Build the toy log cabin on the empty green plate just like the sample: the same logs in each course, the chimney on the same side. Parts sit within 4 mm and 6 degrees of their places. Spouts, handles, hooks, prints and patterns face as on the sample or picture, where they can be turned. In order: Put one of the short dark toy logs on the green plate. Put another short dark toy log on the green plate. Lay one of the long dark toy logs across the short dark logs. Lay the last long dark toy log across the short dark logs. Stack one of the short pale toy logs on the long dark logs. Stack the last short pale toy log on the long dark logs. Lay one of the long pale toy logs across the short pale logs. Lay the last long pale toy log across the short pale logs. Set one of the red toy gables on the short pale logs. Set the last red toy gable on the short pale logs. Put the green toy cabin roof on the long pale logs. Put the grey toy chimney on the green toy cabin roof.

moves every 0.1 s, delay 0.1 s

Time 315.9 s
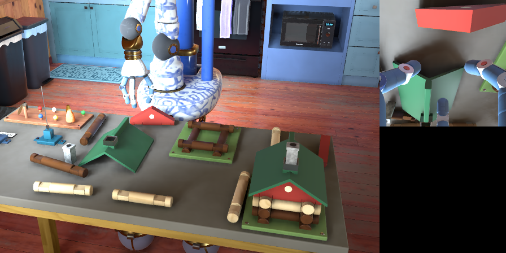C526 R451644599503598480581486442067t500459647i536521647m464521647e478531669

R449505503498520501500
R449508503498520501500
R450511503498520500500
R450517503498520500500
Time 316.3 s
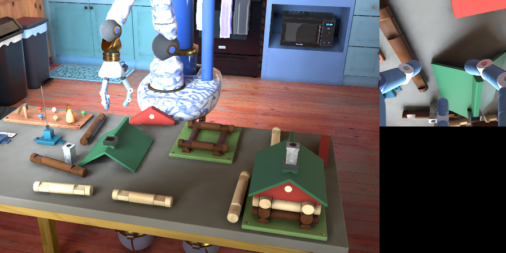C526 R430646600497597478561484423067t500459647i536521647m464521647e469532665

R452522503498518500500
R463527502498514501500e463511488
R476528501499509501500
R489518500499505501500
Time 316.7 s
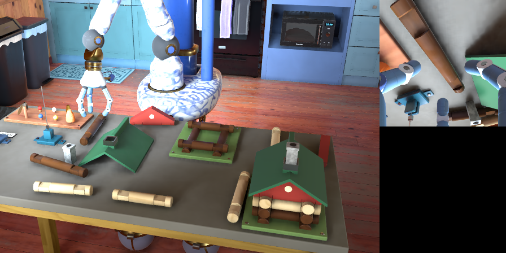C526 R412656601493597476542482411067t500459647i536521647m464521647e455536659

R497507500
hold
hold
R499508499t500504500i497498500m503498500
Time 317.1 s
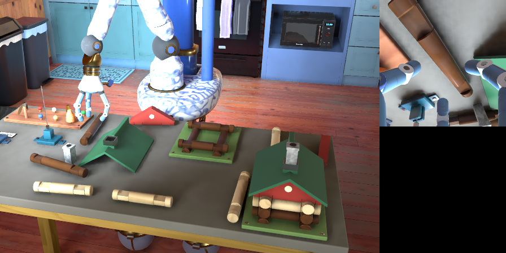C526 R410659601492597476540481410067t500459647i536521647m464521647e450537658

R499515499t500506500i495498500m505497500
R499519499i495498500
R500517499500499500500t500503499i497499499
R501513499t500506498i493496498m507496498
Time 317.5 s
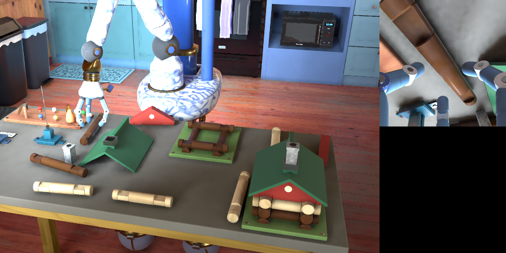C526 R410665601492597476540481410057t500464647i532519647m468519647e446539655

R500510500t500504500i497498500m503498500
R500506500t500508500i494496500m506496500
R500504500t500510501i491495501m509495501
Rt500511500i490494500m510494500
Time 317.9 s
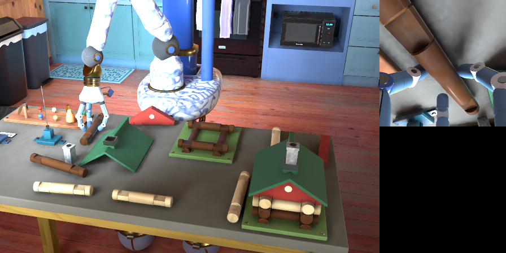C526 R410669601492597476540481411044t500471646i526515646m473515647e443541653

Rt500500499i499499500m501499500
Rt500501498i495496497m502499498
Rt500504497i491494495m505499497
R500499500
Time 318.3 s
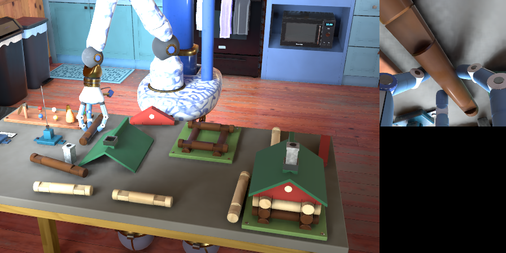C526 R410669601492597476540481411037t500474646i525514647m478511646e443542653

R501490500m505500498
R502479500i493495497m504501499
R505467500
R511459498i492494497
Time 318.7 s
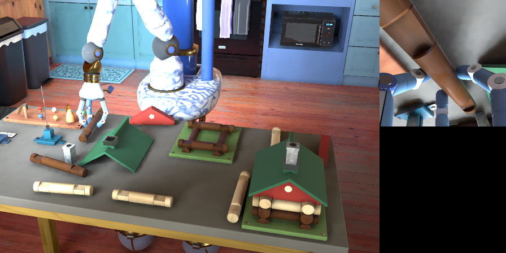C526 R411663601492597476540481410035t500476645i524514646m479511645e446540655

R520457496500501500500
R530459493
R539467491499501499500
R545476491499501498500m504502499
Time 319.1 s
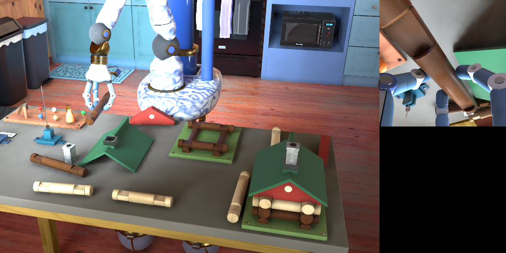C526 R420646599491597476539481410035t500476645i524514646m479511645e462534662

R550484490499501498500
R552490489499502499500
R553495489
R552500490499501499500i493494496m503502499
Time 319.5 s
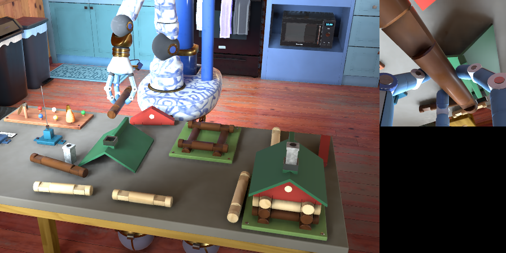C526 R442640594491596474537479409035t500476645i525514646m479512645e476531668

R553504489499501498500
R553507489499501498500
R552509488499501498500
R551511489499501499500i491493497m502502500
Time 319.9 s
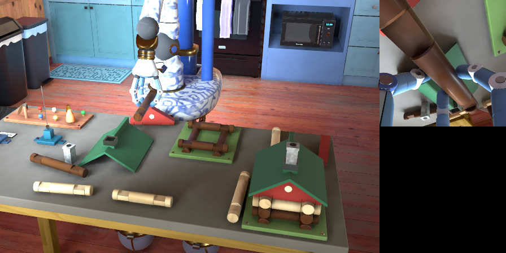C526 R464641590492596473535477409035t500476645i525514646m480512645e481531670

R551514489499501499500
R551515489499501499500
R550517488498501498500
R548519489498501498500
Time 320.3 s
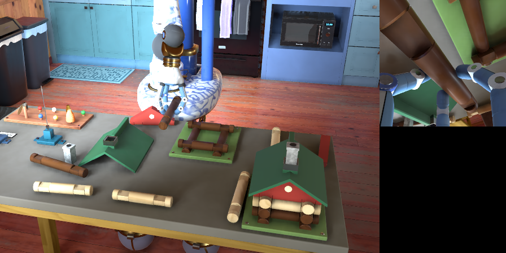C526 R485647586492596472533476409035t500476645i525514646m479512645e477532663

R541520491499501499500e489511459
R531518494499501499500e495511465
R517511497499501499500
R506504499
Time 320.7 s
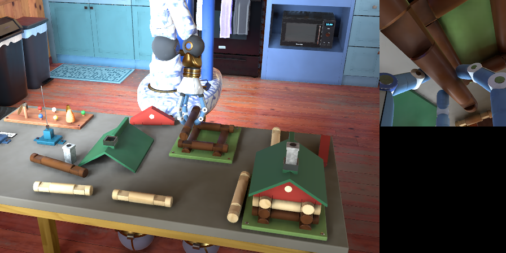C526 R501655582493595471532474409035t500476645i525514646m479512645e473536647

hold
hold
hold
hold
R500503501498501500500
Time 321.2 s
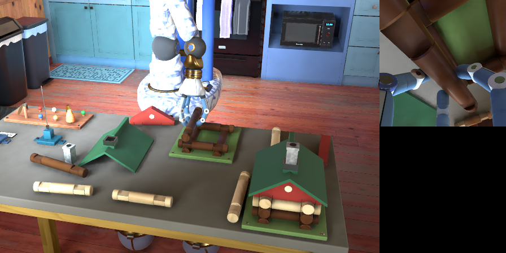C526 R502656582494595471531474409035t500476645i525514646m479512645e473536645

R501506502497501500500
R501509502
R501510501
R500511500
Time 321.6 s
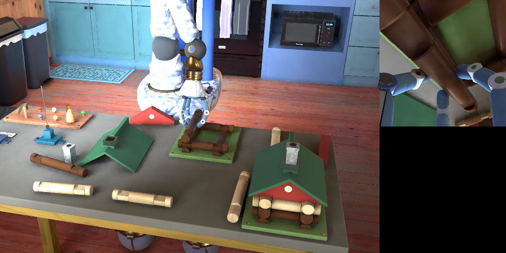C526 R502658583494595468530471409035t500476645i525514646m479512645e474537644

R500510500t500502499i493496497m502501500
R500508500t500501500i498499499m501500500
R500505500t500499500i501500500m499500500
Ri501500500m499501500
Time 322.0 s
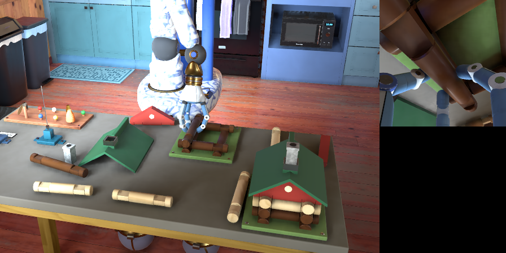C526 R502662582494595468530472409036t500476645i525514646m479512645e475538640

Rt500498500i501500500m498502500
Rt500497500i502501500m497502500
Rt500493500i505503500m494504500
Rt500493501m494504501
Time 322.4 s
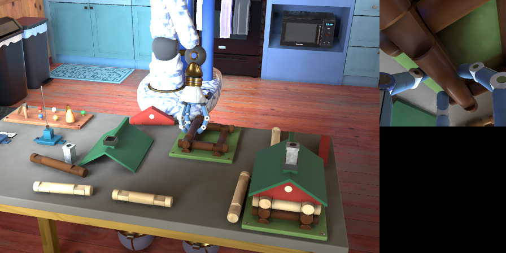C526 R502663582494595468530471409041t500473646i527515646m477514645e475539640

Ri502501500m495503501
R500495500t500497501m497502501
R500483500
R493473498
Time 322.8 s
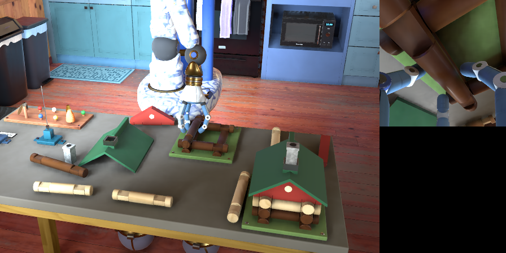C526 R502661583494595468530472409052t500466647i531517646m471517646e475538640

R478471491500498500500m499500500
R463475484501497501500t500495500i503502500m496502500
R455480480502497502500t500492500i506504500m493504500
R453484479502497502500
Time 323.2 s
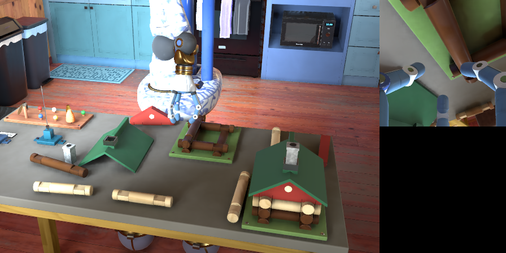C526 R491650578493595469533472410057t500463647i532518646m469518647e472535651

R451487479502496502500t500497500
R450488479501496502500
R450489479501496502500
R450491479501496502500e472508494
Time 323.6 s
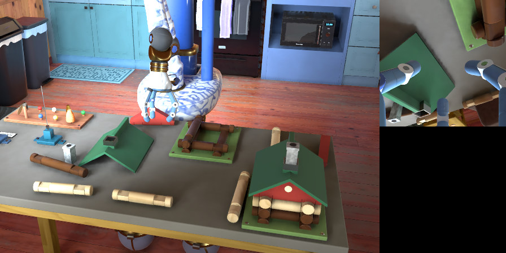C526 R471644569493595471538475411067t500458647i536521646m464521647e464535651

R450492479502496502500e470511492
R449493479502497502500e471512491
R450495479501497503500e472513489
R450496479501497503500
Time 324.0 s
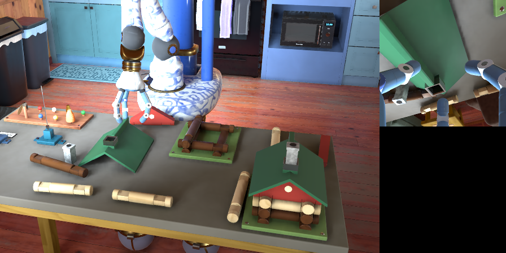C526 R449641560492596473544479412068t500458647i536521646m464521647e452540648

R449498478501496502500
R450500478501496502500
R449503478501497502500
R450505478501497503500
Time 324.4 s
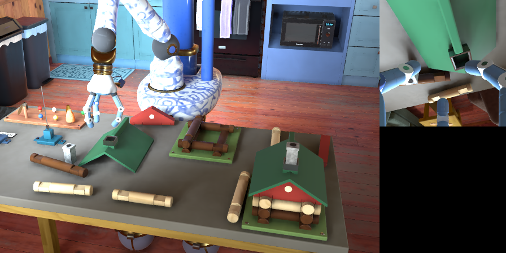C526 R428641551491596475549483415068t500458647i536521646m464521647e439547642

R451509478501496503500
R453515479501497502500
R456524480501497502500
R464531483500497502500
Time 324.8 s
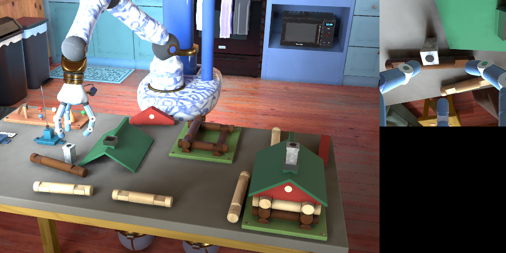C526 R407646543490597477553486417068t500458647i536521646m464521647e429559634

R478534489
R490529494e490519492
R497516498
hold
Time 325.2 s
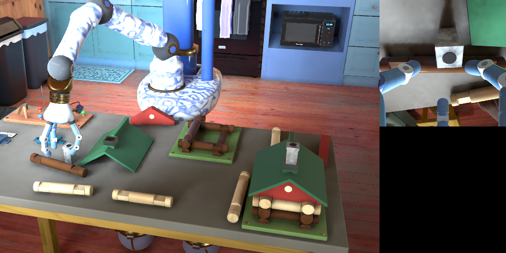C526 R398659539489597477555487418068t500458647i536521646m464521647e423571628

hold
R501500500
hold
Rt500502500i499499500m501499500
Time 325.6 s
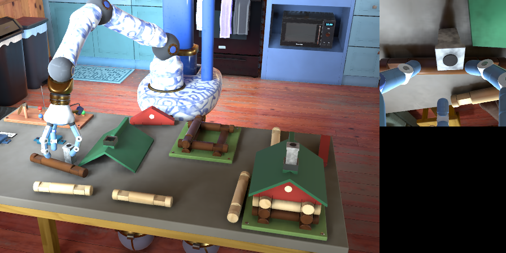C526 R398659539488597477555487418068t500458647i536521646m464521647e422571628

R500506500501500500500t500505500i496498500m504497500
R500514499t500505500
R500519499t500505500i496498500m504498500
R501518500500499500500t500502500i498499500
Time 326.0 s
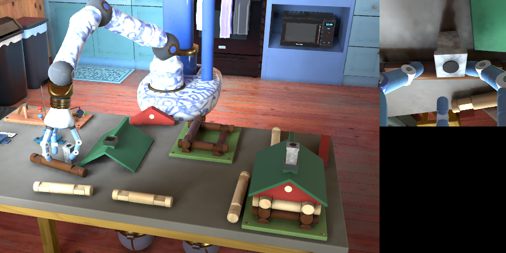C526 R398663538488597478555488418060t500463647i533519646m467519647e422573627

R501515500t500505499i494496499m506497499
R500511500t500502500i497498500m503498500
R500508500t500507500i494496500m507496500
R500505501t500511500i491495500m510494500
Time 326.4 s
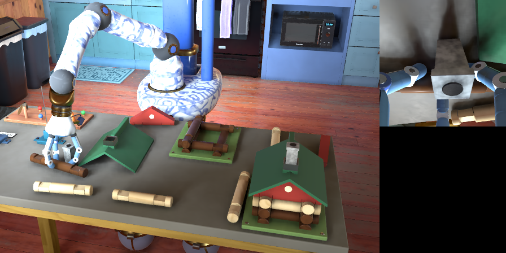C526 R398669538489597478556488418050t500467646i529517646m471517646e421576625

Rt500512500i490495500m510494500
R500501500t500501500i494496500m501500500
Rt500501498i498500498m505497497
Rt500504497i496499497m511493495
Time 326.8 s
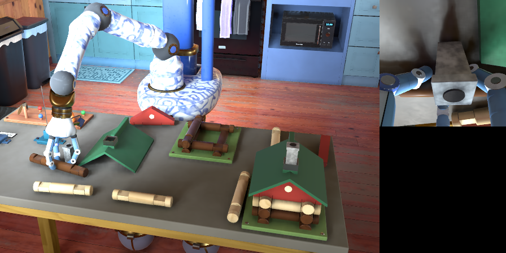C526 R398670538488597478556488418037t500475647i522511647m474515648e421576625

R500499500t500504498
R500490500t500505499i495499499
R500479500i494500499
R501464500t500503500i497502500m506495498
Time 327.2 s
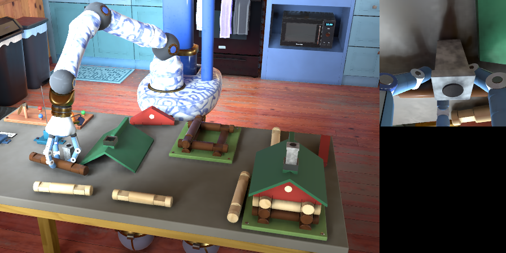C526 R398667538489597478556488418035t500476646i522511645m476515647e421576625

R503452501500499500500i496502499m507494497
R512448503500495500500t500503499i495501499m509493497
R521450506500491500500t500504498m510493496
R533458510500487500500t500505498i494500498e510474520
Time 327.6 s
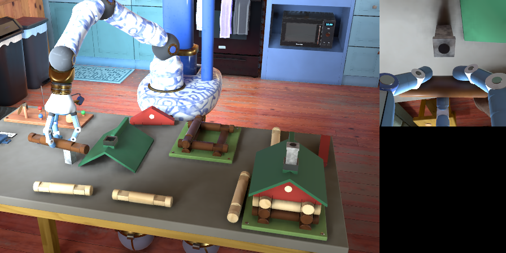C526 R402648539489597477560488421036t500476646i521511645m475514647e425567629

R542467513500483500500e510475522
R547476514499481500500e510477521
R549484514499480500500i495501499
R550491515500480499500
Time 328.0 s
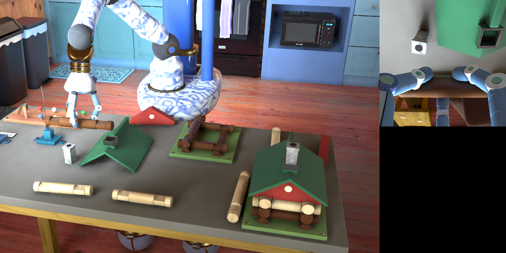C526 R419635544494596474577488437035t500476646i521511645m475514647e429556638

R550496515500479499500
R550499515500479499500
R549501514499480499500
R550503514499480499500
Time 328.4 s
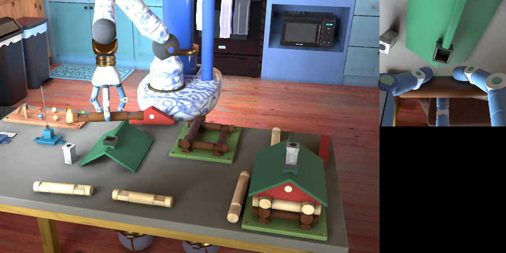C526 R440634550502596473592488463035t500476646i521512645m475514647e434550644

R550505514499480499500e502497505
R549506515500479499500
R548507514500479499500
R549508514500480499500
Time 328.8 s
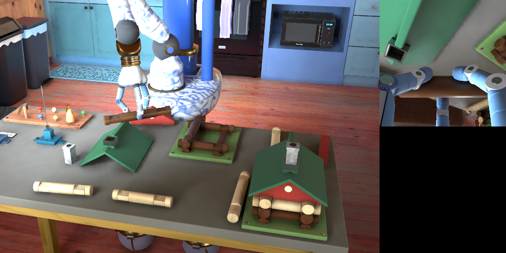C526 R461636557510596474599487491035t500476646i521512645m475514647e436547647

R549510514499480499500
R549511515499480498500
R549511514500480498500
R548512514500480499500
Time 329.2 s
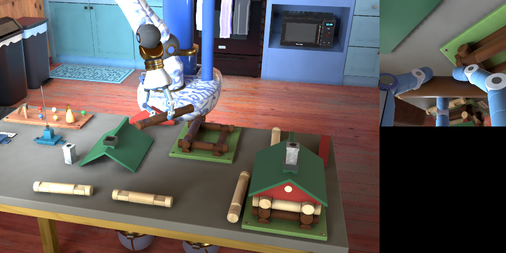C526 R482641563518596477597486520035t500476646i521512645m475514647e437548644

R549514514499480499500t500503499i495502499
R549515514499480499500
R549515514500480499500
R548516514500480499500e507515471
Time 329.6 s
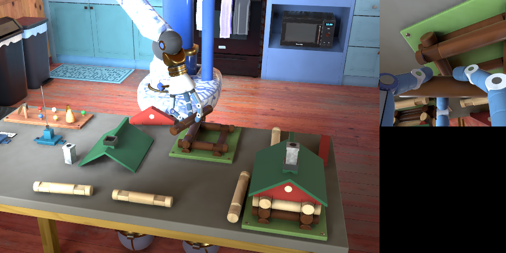C526 R503647569525595482587486547035t500476646i521512645m475514647e440550636

R548518514500480498500e509516469
R543519513500482498500e513515471
R536518511500485499500e514514475
R522512507499491499500
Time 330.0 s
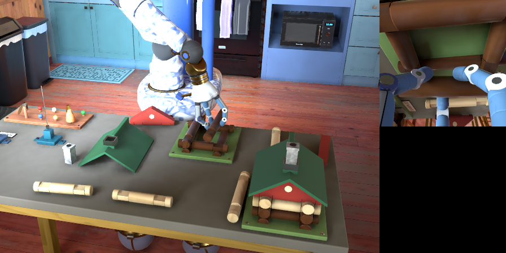C526 R523655575530595490571485569035t500476646i521512645m475514647e445556624

hold
Rt500502499i497502499m509493496
Ri498502500m508494497
R500500500i498499499m508496497
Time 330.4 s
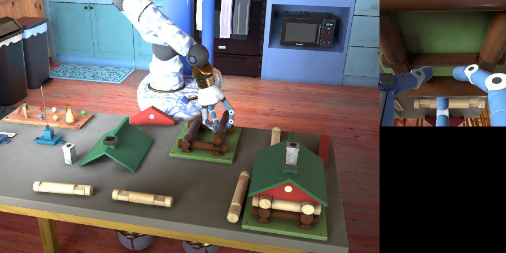C526 R527657576531595491567485573036t500476646i521512645m475514647e447558620

R500502500
R499506500500499500500i497499499
R499508500
R499509500i496501499m506495497
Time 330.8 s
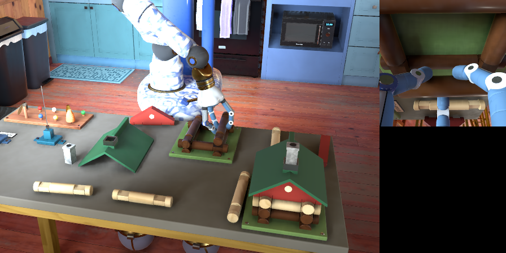C526 R527658576531595491567485573036t500476646i522511645m476515647e447559619

R500510501
R500511501m505495498
R500508500t500501500i499500500m503498500
R500505500t500499500i501500500m500501500
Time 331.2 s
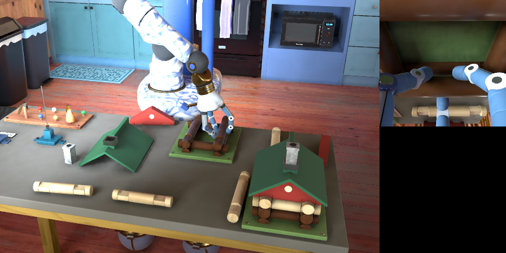C526 R526663576531595491566485573036t500476646i522511645m475515647e448560618

R500503500i502500500m500501500
R500501500t500498500i502501500m499501500
Rt500497500i503502500m499501500
Rt500494500i504503500m496502499
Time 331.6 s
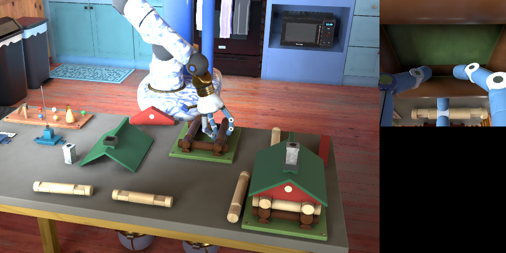C526 R526664576531595491567485573040t500474646i524511645m473516647e448561617

Rt500493500i506504500m495502499
Rt500494501i505504501m497501500
R500499500i503503501
R499490500
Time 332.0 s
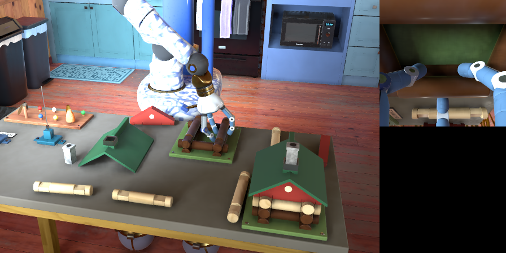C526 R526664576531595491567485573052t500466646i529515646m469518647e448561617

R498478498t500499500
R491471488499502501500
R483470475499504501500t500499500i501502500
R476476465499506501500t500493500i506504500m495503500
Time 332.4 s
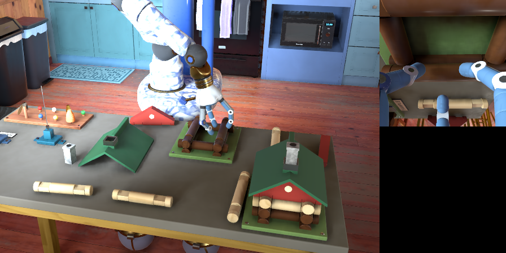C526 R524655572530595490568486572053t500465647i530516646m469518647e447558620

R472483461499507501500i507504500m494503500
R471490458498508501500i505503500
R470494457498508501500
R470497457498508501500e494514490
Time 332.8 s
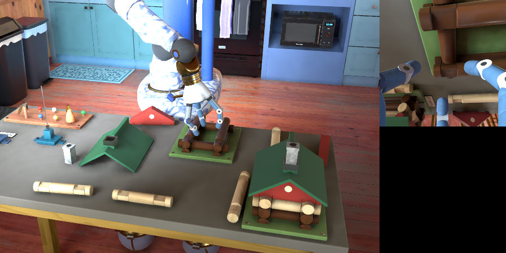C526 R512648556528595485575488565066t500459647i536521646m464521647e443560621

R470499457498508501500e495515488
R470501458498508501500e497515488
R470502458498508501500e499515487
R470504457497508501500e501517486
